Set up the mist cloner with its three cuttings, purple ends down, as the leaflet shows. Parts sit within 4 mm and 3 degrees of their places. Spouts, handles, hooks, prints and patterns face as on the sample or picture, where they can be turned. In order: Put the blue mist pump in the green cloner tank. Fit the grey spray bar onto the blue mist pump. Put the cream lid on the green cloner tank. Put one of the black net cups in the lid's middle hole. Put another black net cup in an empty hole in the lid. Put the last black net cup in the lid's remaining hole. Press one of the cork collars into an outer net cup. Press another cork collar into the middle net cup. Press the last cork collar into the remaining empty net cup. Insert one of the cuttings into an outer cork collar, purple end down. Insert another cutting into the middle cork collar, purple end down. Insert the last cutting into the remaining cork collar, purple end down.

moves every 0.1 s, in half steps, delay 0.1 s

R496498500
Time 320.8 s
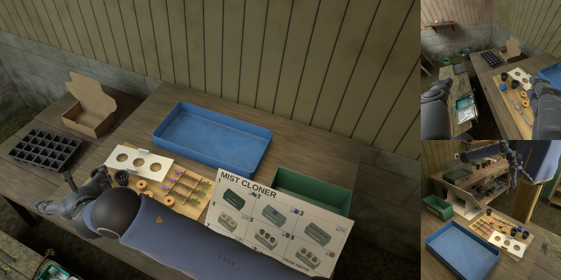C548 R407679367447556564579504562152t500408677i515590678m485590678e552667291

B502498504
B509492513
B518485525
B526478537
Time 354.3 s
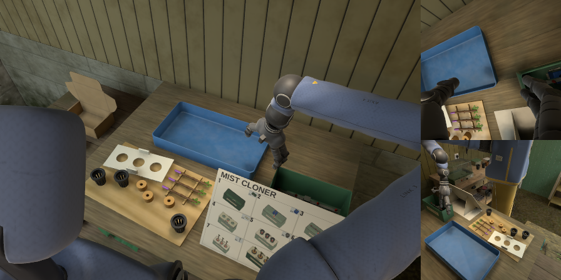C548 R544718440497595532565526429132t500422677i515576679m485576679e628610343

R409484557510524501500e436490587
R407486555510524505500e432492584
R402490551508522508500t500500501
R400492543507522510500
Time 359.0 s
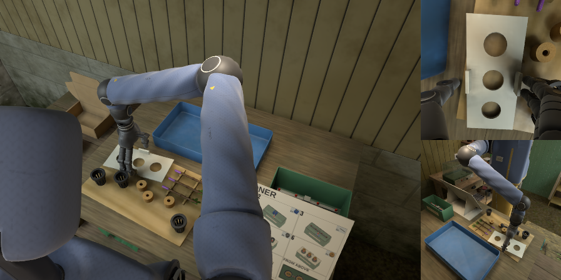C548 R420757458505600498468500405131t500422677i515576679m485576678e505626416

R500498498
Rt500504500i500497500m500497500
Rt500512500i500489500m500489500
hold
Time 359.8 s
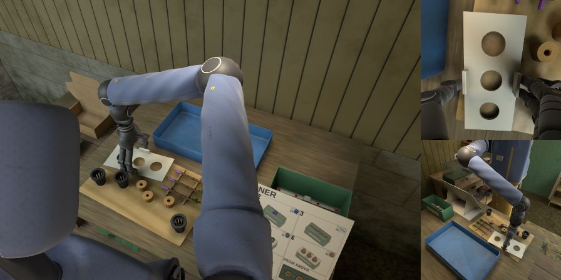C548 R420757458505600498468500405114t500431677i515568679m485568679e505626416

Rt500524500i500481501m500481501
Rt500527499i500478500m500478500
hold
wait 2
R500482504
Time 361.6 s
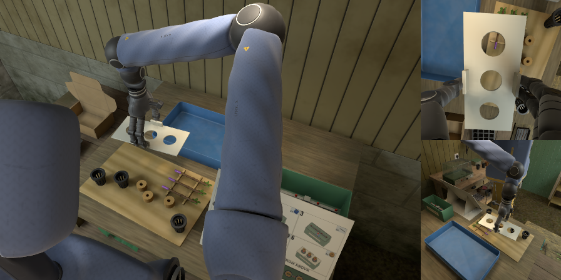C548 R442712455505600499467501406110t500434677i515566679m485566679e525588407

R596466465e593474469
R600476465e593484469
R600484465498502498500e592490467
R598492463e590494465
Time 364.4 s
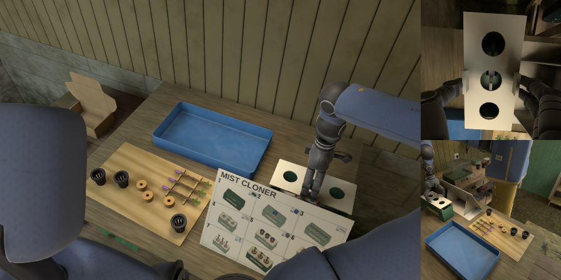C548 R585723405505600498458500409110t500434677i515566679m485566679e636600321

hold
hold
hold
hold
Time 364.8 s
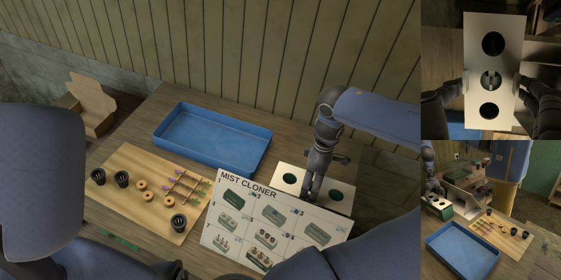C548 R585724405505600498458501409110t500434677i515566679m485566679e636600321

hold
hold
R496496498
hold
R496494498
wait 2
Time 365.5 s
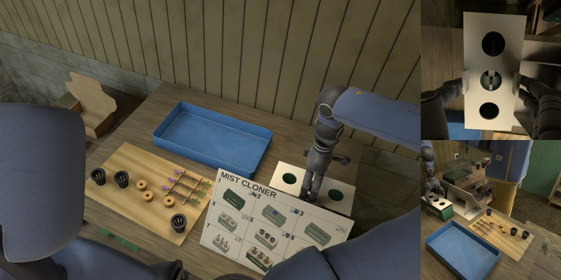C548 R585724405505600498458501409110t500434677i515566679m485566679e636600321

hold
R500498498504500496500
R502500498506500494500
R502502496506500494500
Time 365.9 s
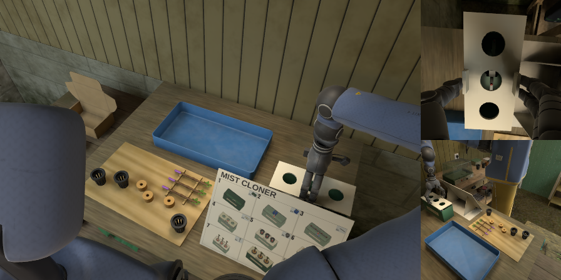C548 R585724405507600500458503409110t500434677i515566679m485566679e636600321

R500506496504500496500
R494506494
R488502495
R486500495498500500500
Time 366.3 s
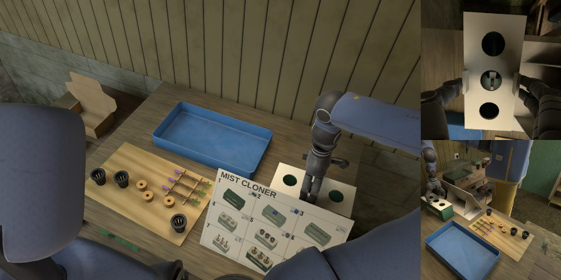C548 R585726404509600502458506409110t500434677i515566679m485566679e637601321

R488500497
R496504498496500504500
R500506500494500506500
R502506500496500504500
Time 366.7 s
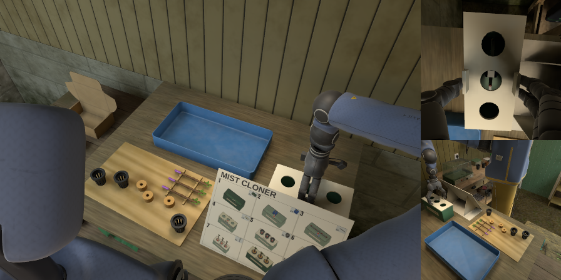C548 R584728404506600499459502409110t500433677i515566679m485566679e636602323

R502504500498500502500e500500500
R500500500
R498498500
hold
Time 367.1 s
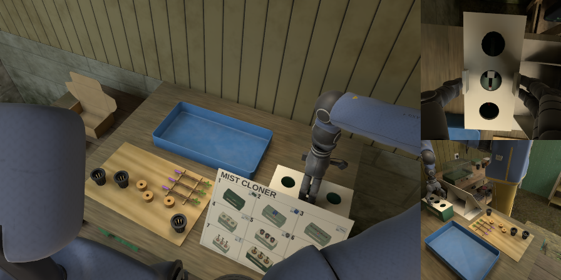C548 R585728405505600498459500409110t500433677i515566679m485566679e636601323

hold
R498500498t500513500i500490500m500490500
Rt500500501i500500501m500500501
Rt500499500i500502500m500502500
Rt500498500i500503500m500503500
Rt500497500i500503500m500503500
Rt500493500i500506500m500506500
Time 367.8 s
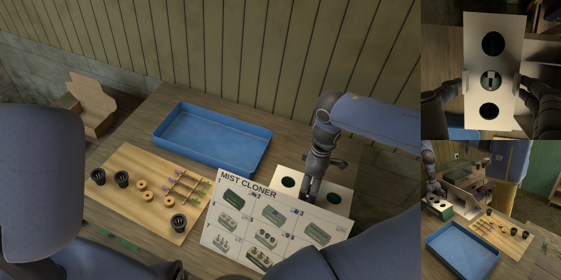C548 R585729405505600498459500409115t500431677i515568679m485569679e636601323

Rm500505500
hold
Rt500499499i500501499
hold
R498486498
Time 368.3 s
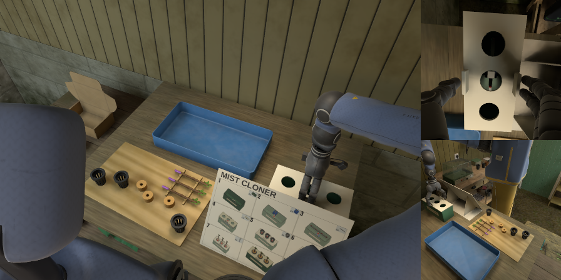C548 R585729405505600498459500409126t500425677i515574679m485574679e636602323

R498468498
R488448501500502502500t500510500i500492500m500494499
R474430503504504502500t500513500i500488500m500490499
R452424510508506500500i500488500m500490499e494470496
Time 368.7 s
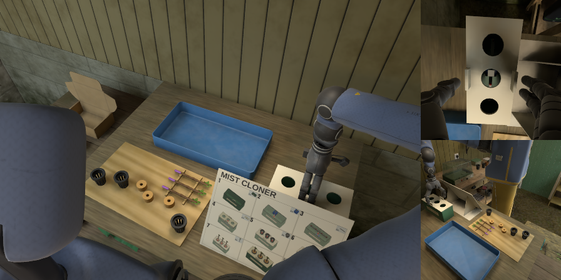C548 R584723405505600498458500409123t500426676i515572678m485572679e636600321

R427430518512510499500t500506500i500488500m500488500e485466515
R411438525516512501500t500504500i500488500m500487500e483470521
R405442525518512501500t500504500i500488500m500487500e483474523
R407440523518514503500t500506500i500489500m500488500e479468523
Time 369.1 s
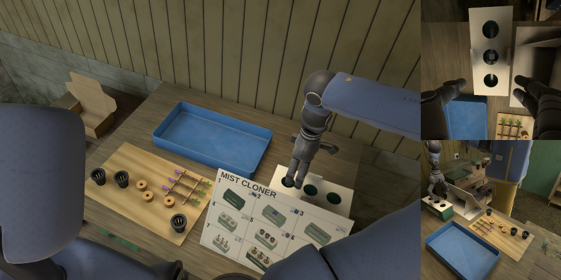C548 R570708409505600507452509413097t500438676i515557678m485558678e633592324

R407438521518514503500t500508500i500495500m500495500
R407440521516512505500t500509500i500496500m500495500
R405442521516512505500t500509500e470468534
R405444519516512505500t500502500i500496500m500496500e466462534
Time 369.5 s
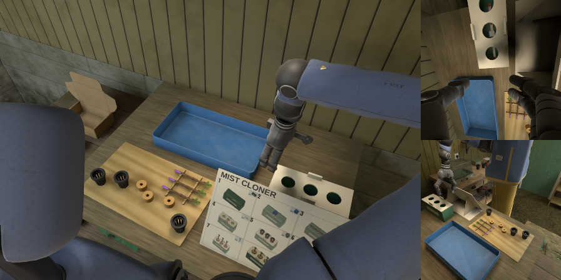C548 R548694415505598522442520421077t500447676i515547678m485547678e624581334

R401446517516512507500t500510499i500490499m500490499e462462536
R398452511514512507500t500503500i500498500m500498500e458464540
R396458507512512509500t500512499i500494500m500494500e454466542
R394464503511512511500t500498501i500505501m500505501e452470542
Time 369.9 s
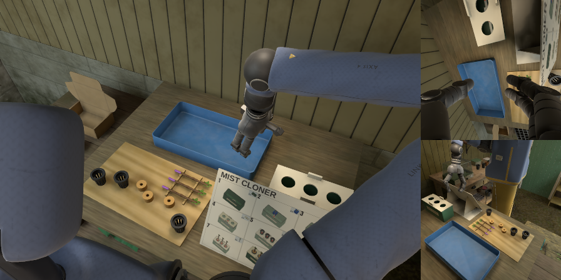C548 R529684419504595532435526429063t500455676i515541678m485541677e616573342

R392470498507512512500e448472547
R391478490505512512500i500505500e444476549
R391488484503512514500t500498500e445484551
R395506473499512514500e447492553
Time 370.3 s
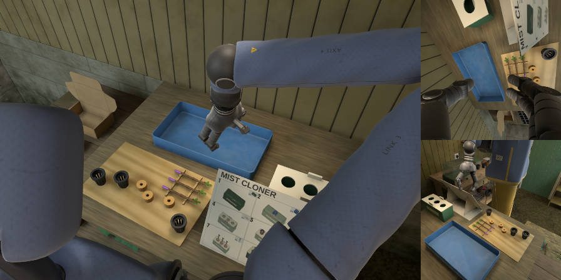C548 R503678419499593537425524439069t500453677i515545678m485545678e598563357

R402526465495512514500e445502557
R414548456493512512500e449516559
R429564452491514510500e455530560
R447578447490514508500e461544562
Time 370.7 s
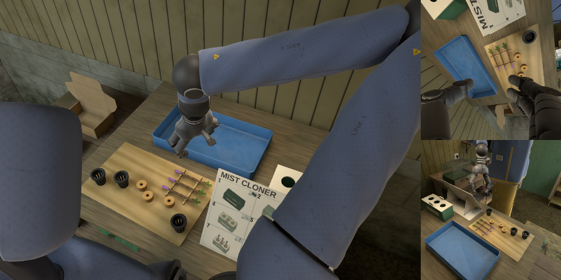C548 R484684413495594535418516445070t500453677i515545678m485545678e587563367

R461584446490514508500e467550558
R471590445488514507500e473558555
R481592445488512505500e475566551
R485594447488512503500e477572551
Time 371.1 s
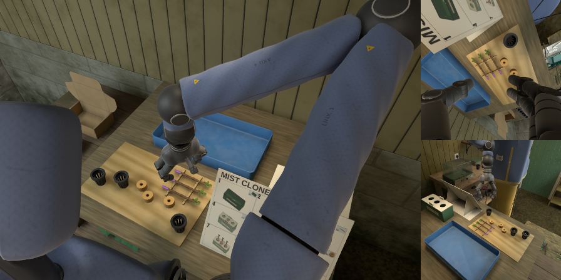C548 R475705400493596527411507455070t500453677i515545678m485545678e575575384

R487594447488512503500e476576549
R489592446488512501500e478580547
R489586450490512501500e478576541
R492570458492510500500e486566531
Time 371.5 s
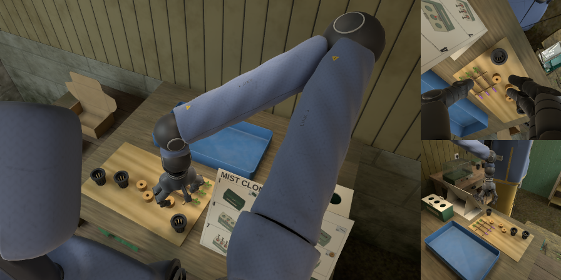C548 R473726389494598520407502463070t500453677i515545678m485545678e567591395

R492548470494508500500e495546520
R495526482
R495510490
R498502496498500500500
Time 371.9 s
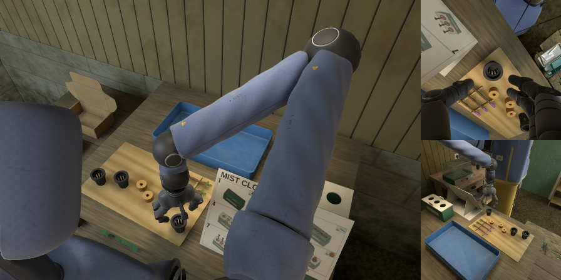C548 R472736384495598517405500468070t500453677i515545678m485545678e564597399

hold
R498498500500500500500
hold
hold
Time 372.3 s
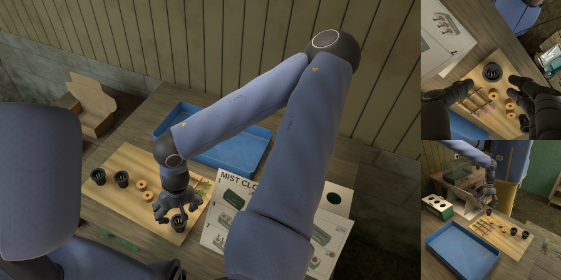C548 R472737383494599516405500468070t500453677i515545678m485545678e565598399

hold
hold
R500498496
hold
hold
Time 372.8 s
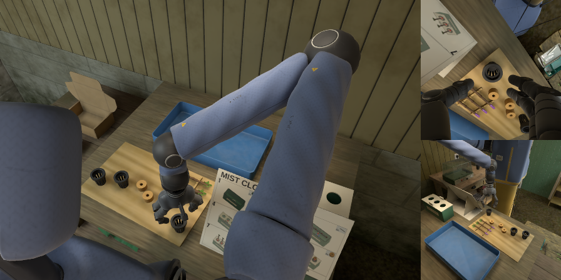C548 R472737383494599516405500468070t500453677i515545678m485545678e565598399

hold
R496514498496500498500
R496530498490500497500
R496542498488500495500
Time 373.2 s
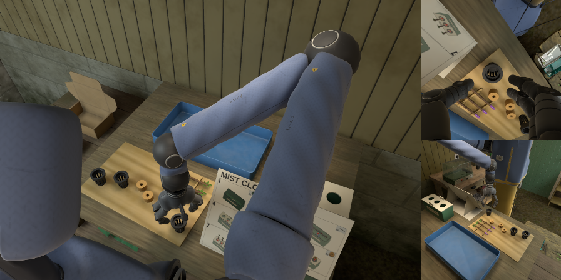C548 R472738383495599515405500468070t500453677i515545678m485545678e565599399

R496546500490500495500
R496540500494500498500
R496528498496500500500e504526502
R498512498
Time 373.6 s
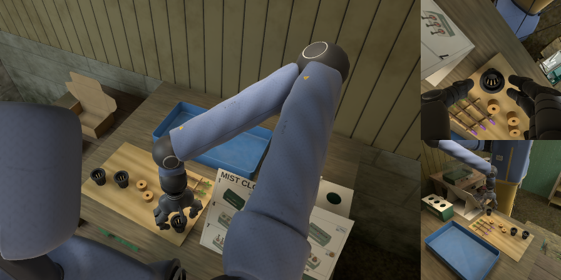C548 R471748383498600507405500468070t500453677i515545678m485545678e563609402

R498502496
hold
Rt500504500i500496500m500496500
Rt500512500i500488500m500488500
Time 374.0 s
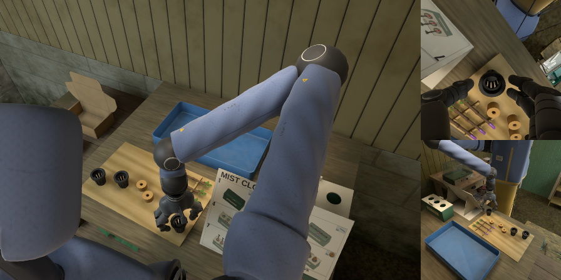C548 R471749383498600506405500468070t500453677i515545678m485545678e563609402

Rt500512500i500488500m500488500
Rt500502500i500498500m500498500
Rt500506499i500496499m500495499
Rt500510497i500493498m500492498
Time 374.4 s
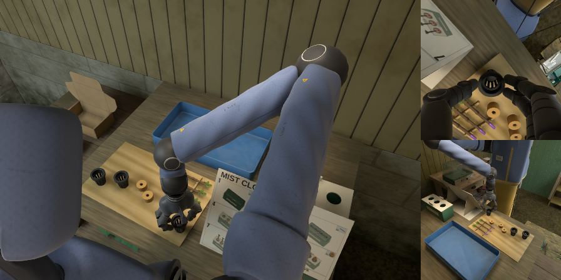C548 R471749383497600506405500468051t500462677i515536678m485537679e563609402

Rt500514497i500490498m500489498
Rt500511497
Rt500511498i500491499m500489498
hold
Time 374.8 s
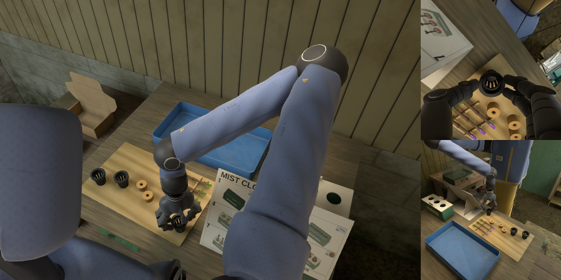C548 R471749383497600506405500468047t500465676i515534677m485535678e563609402

hold
R498480500
R498460500
R498444504502500500500
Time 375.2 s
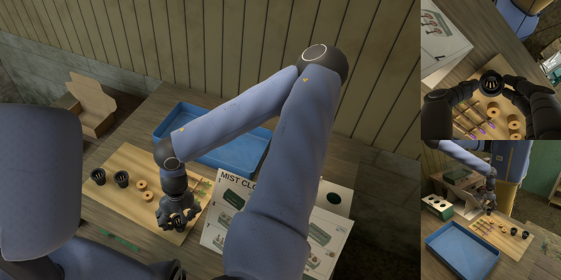C548 R471748383497600506405500468046t500465676i515533678m485534678e563608402

R501434514506502500500
R504424532510506501500e527436471
R506418548514508503500e536432462
R509414556516508505500e544436456
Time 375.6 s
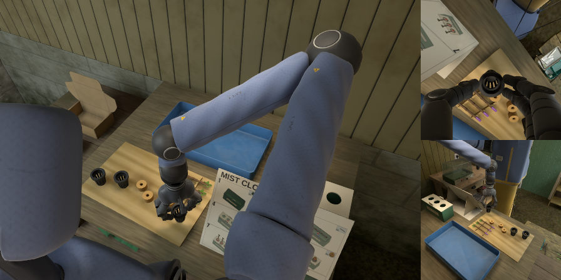C548 R472734387497599511405500470046t500465676i515533678m485534678e566596397

R511414558516508505500e546440452
R513414559516510505500
R519418559518510503500
R529422559518510503500
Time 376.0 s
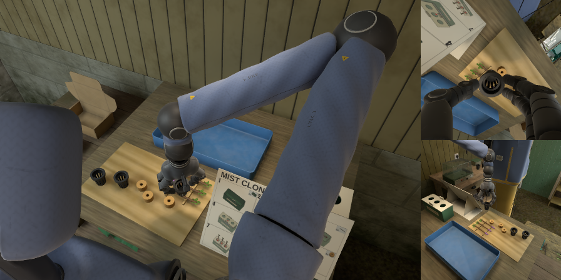C548 R475716400494597523403500476046t500465676i515533678m485534678e575582387

R543428556514510503500e563470441
R563440549512512501500e573480436
R576454542510512499500e577494436
R588472534508512498500e579508436
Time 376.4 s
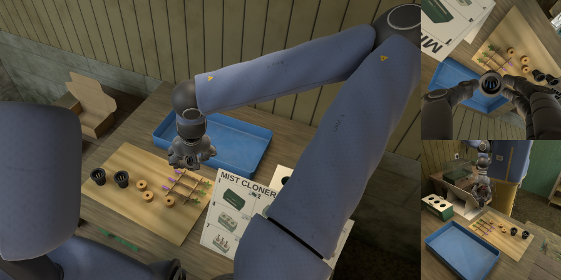C548 R488699414495594535401500485046t500465676i515533678m485534678e592574371

R593484525506510496500e577514436
R597494517502510496500e575522436
R601498511498510496500e575526434
R602502503496510496500e575530430
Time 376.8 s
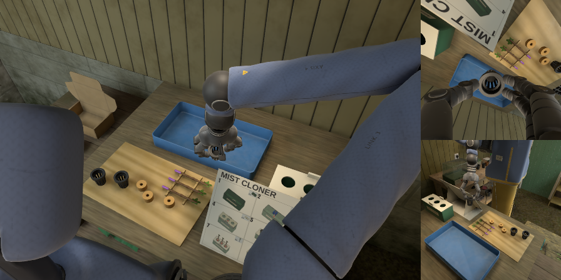C548 R507697419499593537400502492046t500465676i515533678m485534678e604576360

R602506495494510498500e572532426
R600508489492510498500e570536424
R599508487492510498500e564536425
R599510481490510501500e560538421
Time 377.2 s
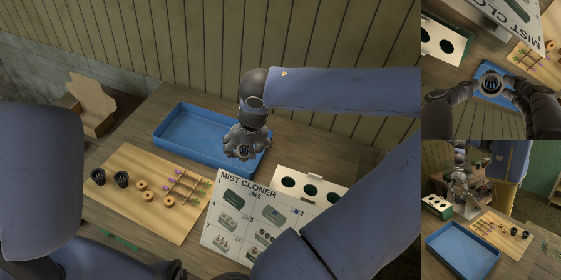C548 R530698418502595533400502499046t500465676i515533678m485534678e619582344

R597508479488510501500e556538423
R597510475486510501500e550538425
R597512473486510501500e544538430
R597514471486510501500e540534430
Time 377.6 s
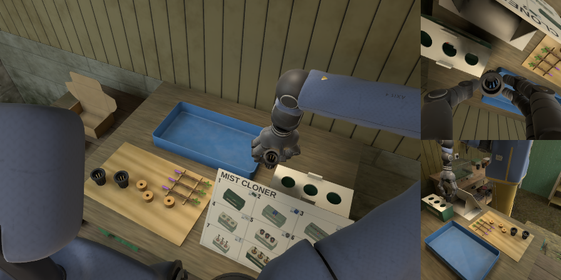C548 R552701414502597524400501506046t500465676i515533678m485534678e631590327

R597512471486508501500e535534434
R597512471486508501500e529534440
R593516473486510501500e524532451
R573528478488508501500e515530471
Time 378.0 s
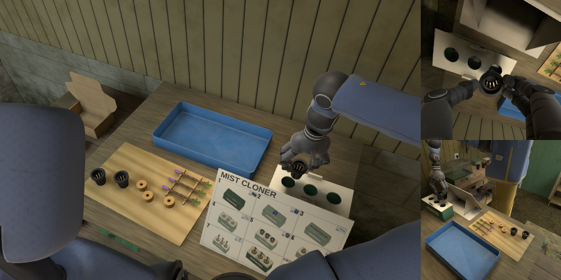C548 R574704407501599514401499512046t500465676i515533678m485534678e638597312

R547538484492504498500e509524486
R522538493496502498500
R504532496
R498518498
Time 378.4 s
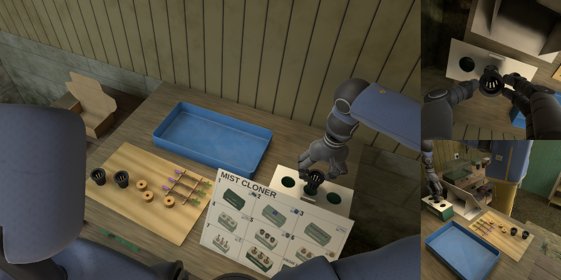C548 R587712403500600507401499516046t500465676i515533678m485534678e641602308

hold
hold
hold
hold
